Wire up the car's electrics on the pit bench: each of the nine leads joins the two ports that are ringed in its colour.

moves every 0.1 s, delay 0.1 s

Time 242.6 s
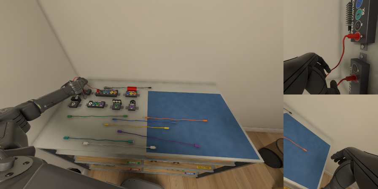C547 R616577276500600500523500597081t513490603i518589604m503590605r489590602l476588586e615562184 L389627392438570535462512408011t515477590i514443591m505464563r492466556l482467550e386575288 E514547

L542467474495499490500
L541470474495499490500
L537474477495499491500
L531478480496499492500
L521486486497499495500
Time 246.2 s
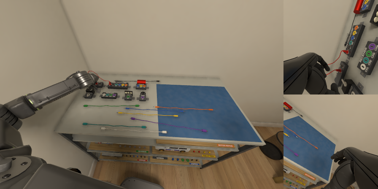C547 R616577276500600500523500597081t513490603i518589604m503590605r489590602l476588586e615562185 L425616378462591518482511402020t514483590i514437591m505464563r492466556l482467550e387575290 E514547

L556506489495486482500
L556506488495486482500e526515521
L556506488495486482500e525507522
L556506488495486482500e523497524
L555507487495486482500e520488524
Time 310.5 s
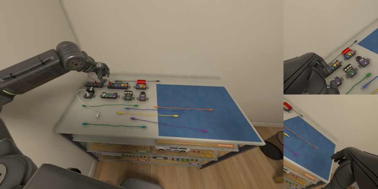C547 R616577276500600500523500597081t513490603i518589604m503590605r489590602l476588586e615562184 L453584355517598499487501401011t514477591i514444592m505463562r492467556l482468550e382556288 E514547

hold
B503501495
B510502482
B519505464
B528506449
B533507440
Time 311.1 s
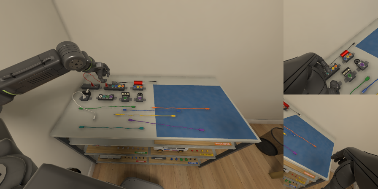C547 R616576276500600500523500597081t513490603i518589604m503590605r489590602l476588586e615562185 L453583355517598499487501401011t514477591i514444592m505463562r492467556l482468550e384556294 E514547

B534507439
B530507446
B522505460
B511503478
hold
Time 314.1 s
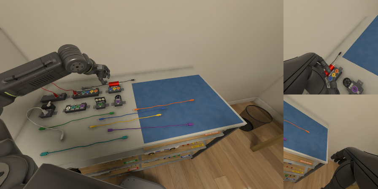C547 R615579276500600500523500597081t513490603i518589604m503590605r489590602l476588586e615564184 L453586355517598499487501401011t514477591i514444592m505463562r492467556l482468550e382558288 E514547

R499521499e501522500 L499521499e500522500
R499519499e502524502 L499519499e500523501
R499514499e502521503 L500514499e501520501
hold
hold
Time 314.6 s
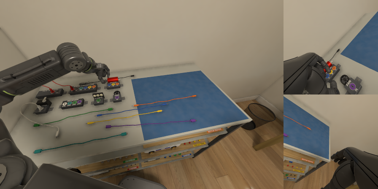C547 R615577276500600500523500597081t513490603i518589604m503590605r489590602l476588586e615563185 L453584355517598499487501401011t514477591i514444592m505463562r492467556l482468550e382557288 E514547

hold
L499500499
R500500499
L501498501501501500500
L505495503502503499500
L509490505503504499500
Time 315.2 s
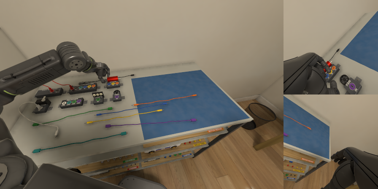C547 R616577276500600500523500597081t513490603i518589604m503590605r489590602l476588586e615562185 L454584355518598499486502401011t514477591i514444592m505463562r492467556l482468550e382557289 E514547

L513486506504506498500e506507509
L516482508506507497500e508510511
L519479510507509496500e512514514
L521475512509510495500e515514516
L522472513509511494500e515515516
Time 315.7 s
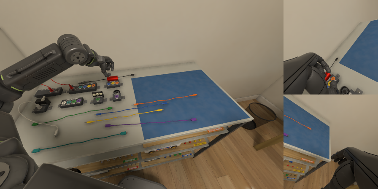C547 R616577276500600500523500597081t513490603i518589604m503590605r489590602l476588586e615562185 L462575360523597506474512404011t514477591i514444592m505463562r492467556l482468550e386560294 E514547

L522469514511512492500e517519516
L521466514511512491500e520523517
L518465515512511489500e524528517
L512465516512510487500e525530515
L505467518513509485500e527536512
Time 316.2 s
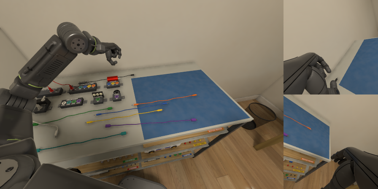C547 R615577276500600500523500597081t513490603i518589604m503590605r489590602l476588586e615562185 L470561366536592515463529412011t514477591i514444592m505463562r492467556l482468550e395570301 E514547

L494470520513506483500e528539508
L480474523513503482500e529542504
L462480525512499481500e526542498
L442486525513493481500e522541493
L420491523513487482500e516538487
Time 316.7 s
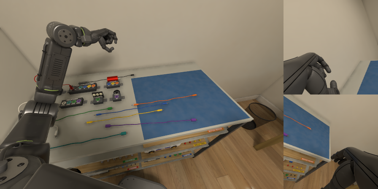C547 R615577276500600500523500597081t513490603i518589604m503590605r489590602l476588586e615562184 L461550377559575529470554421011t514477591i514444592m505463562r492467556l482468550e406586302 E514547

L397495518514481484500e509534482
L377499510515475487500e503529479
L361506498514470490500e498526476
L351512483513466493500e495523474
L343517467512461495500e495520475
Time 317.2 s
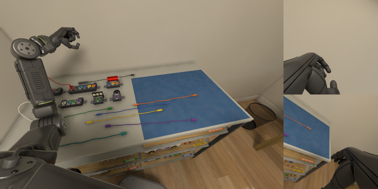C547 R616576276500600500523500597081t513490603i518589604m503590605r489590602l476588586e615562185 L410549381555554563509572431011t514477591i514444592m505463562r492467556l482468550e407599294 E514547

L337516450512454500500e501515484
L341511437509446504500e512506504
L361506433503442505500e524492527
L390506435496444501500e533477545
L419512439489449495500e537463554
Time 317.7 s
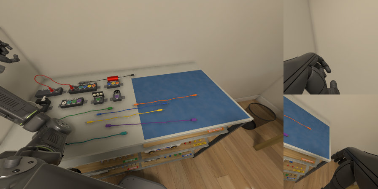C547 R616576276500600500523500597081t513490603i518589604m503590605r489590602l476588586e616562185 L346554359496546589547579461011t514477591i514444592m505463562r492467556l482468550e413599297 E514547

L442524441485456487500e538451555
L460538443481462479500e536442551
L473551445479469472500e529432544
L478562448478479466500l500499501e513424534
L480568457479489462500l499499501e496417523
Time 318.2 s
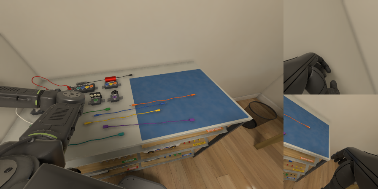C547 R614578275499600500523501597081t513490603i518589604m503590605r489590602l476588586e610562183 L328569336468572561581554478012t514477591i514444592m505463562r492468554l483468549e424576316 E514547

L481567469481500461500r500499501e476414510
L487505498501500500500i499499500l499499502e505504500 B500500500
Li498497500r500498501e508528496
Lr500499501
Li497492501r499498502l500499502
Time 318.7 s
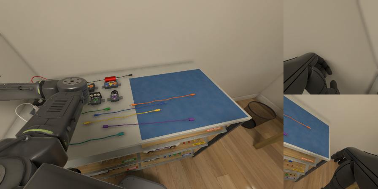C547 R613577276500600500523500597081t513490603i518589604m503590605r489590602l476588586e612562184 L330579334469581550587546480008t514477591i516450590m505464561r492468553l482468548e431571320 E514547

L489485500506506498500i497490501l500499503e488499498
Li496489501
Li496488501m500499502r500498503l499499504
L490494497502505497500t500501499i496486501l499498504
L494501499498511496500t499506500i495480500m499499501r499497503
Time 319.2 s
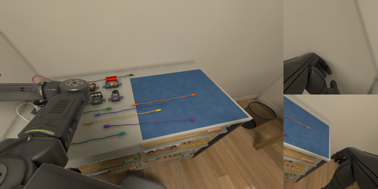C547 R614577276499600500523500597081t513490603i518589604m503590605r489590602l476588586e613562184 L331577335470578555586547479009t514477591i515448591m506463563r492467554l483468549e431573319 E514547

L498508503495518495500i495479499r499497503
R496498499 L501514507493522495500i496481498m500500499r499497503l499498503
L503519510493524494500t500502500i496487498e480490498
L505521511492524494500i497495499r500501500e483455506
L508521512492526494500i500507501r500501500e481427508
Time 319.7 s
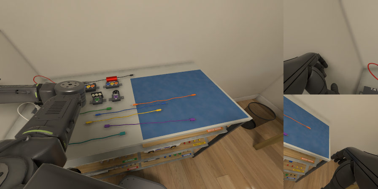C547 R615577276500600500523500597081t513490603i518589604m503590605r489590602l476588586e615562185 L337584339490585551577539450027t513484591i512425590m505463562r491465557l481466553e428570319 E514547

Re500500500 L511518512493526494500i501512502e479419504
L513516512493526495500i501511501r500501499e477430496
L515516512493525496500l500500499e477447491
L515517512492524497500l501501499e478461489
L515518512492523497500e478472488
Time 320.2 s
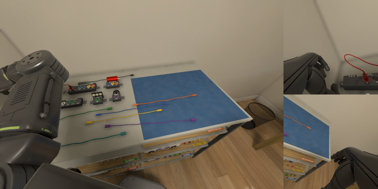C547 R616577276500600500523500597081t513490603i518589604m503590605r489590602l476588586e615562185 L344593345512590541556528422021t513484591i513437592m505463562r491466556l482466552e420543318 E514547

L514518512492523497500e478481488
L514519512492523497500r500500499l500500499e479490489
L514519512492523497500l500500499e480494489
L515519512492522497500e481498490
L515519512492522497500e481501490
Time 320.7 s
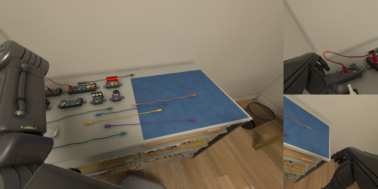C547 R616577276500600500523500597081t513490603i518589604m503590605r489590602l476588586e615562185 L350601349526593526530517406021t513484591i514437592m505463562r491466555l482467551e411538314 E514547

L515519512492522497500e481505490
L515519513492523497500e480508489
L515519513492523497500l500501499e479513489
L514518512493521498500e480515490
L509512507496514499500e487511493
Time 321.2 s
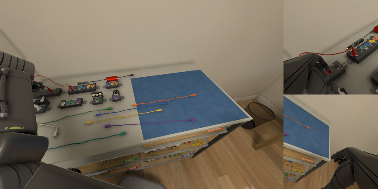C547 R616577276500600500523500597081t513490603i518589604m503590605r489590602l476588586e615562184 L357609354535594504498505400021t513484591i514437592m505463562r491466555l482467550e403542309 E514547

L505505503l501500500
hold
hold
hold
hold
hold
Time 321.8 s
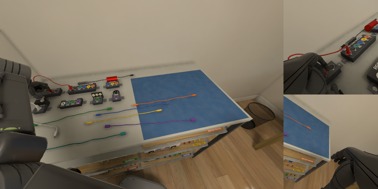C547 R616577276500600500523500597081t513490603i518589604m503590605r489590602l476588586e615562184 L358611355536593500492503400021t513484591i514437592m505463562r491466555l482467550e401544308 E514547

L497485499t500497500i500503500e497491497
L497470499t501495500i501505500e496478494
L506457497500501501500i501505500e503458493
L521453494500501502500i501504500e515441493
L541457491500501503500t500498500i500502500e528428491
L555464489500502504500t500501500e535426487
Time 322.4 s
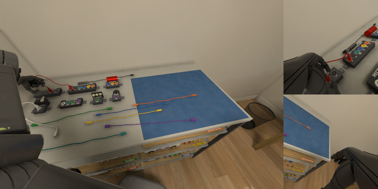C547 R616577276500600500523500597081t513490603i518589604m503590605r489590602l476588586e616562184 L361598354534594501492504400013t514479591i515443592m505463562r491466555l482467550e405525306 E514547

L562470488500503504500t500500499i500503499l500500499e542434487
L563474488500503504500i500501500l500499500e547446489
L557478489499502504500t500498499i500502499l500500499e547458491
L548482491499502503500t500499500i500499500l500500501
L531488493
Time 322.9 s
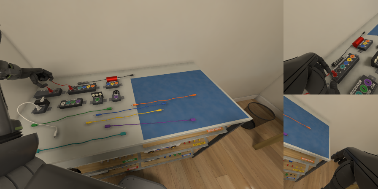C547 R616577276500600500523500597081t513490603i518589604m503590605r489590602l476588586e615562185 L385586350528596500489504401011t514478590i515445591m505463562r491466555l482467550e423502301 E514547

Li500499501
L504498498
hold
L500500500500500500500
hold
